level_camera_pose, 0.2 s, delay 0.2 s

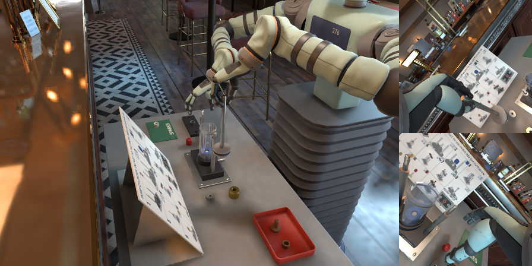R 12 564 984, 0 100 -1, -95 0 -30, 74, tips 13 -4 105, 21 82 106, 5 82 105. L 68 379 705, 0 100 0, 99 0 14, 4, tips 13 -30 104, 20 -46 105, 5 -47 105. Base. Camera 750, 1 56 83, 100 -1 0
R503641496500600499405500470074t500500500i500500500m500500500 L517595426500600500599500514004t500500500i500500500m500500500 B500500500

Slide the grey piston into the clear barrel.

R500650513500600499405500470074t500499500 L514587444500600500599500514000t500491497i499505498m501504498
